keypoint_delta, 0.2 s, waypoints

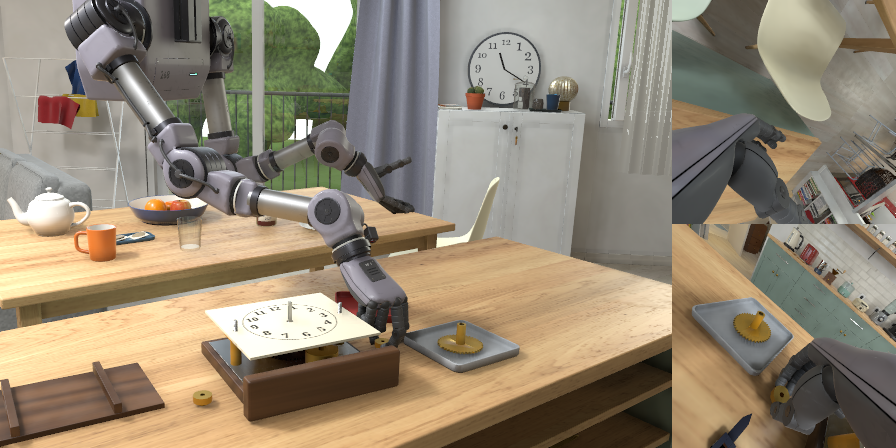R 85 435 1017, 0 100 1, 69 0 -72, 17, tips 15 31 124, 22 63 125, 5 61 125, -12 43 56, -28 40 51. L 185 290 1666, 98 -5 21, -5 -100 -2, 96, tips 15 12 123, 26 -105 124, 5 -106 125, -16 -106 122, -40 -102 103. Base. Camera 1301, 1 23 97, 100 -2 0

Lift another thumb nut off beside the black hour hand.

R500500500510500489490500510t501508498i500495498m500497499r500499500l500500500 L500504500500499500500499500t500496501i500503501m500504500r500504500l500503501 B500500500
